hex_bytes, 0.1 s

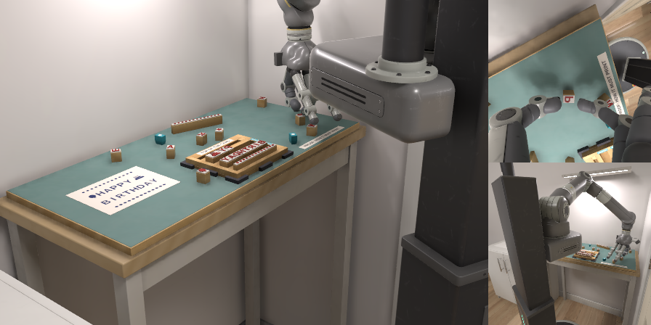R 132 478 1445, 3 100 -7, 38 -8 -92, 25, tips 0 -26 158, 30 125 157, 0 23 160, -30 125 157. Base. Camera 1387, -1 39 92, 100 1 0

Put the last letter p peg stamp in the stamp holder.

8007FC825800800800DE78008427FF8008008008007CE808800800800800800800
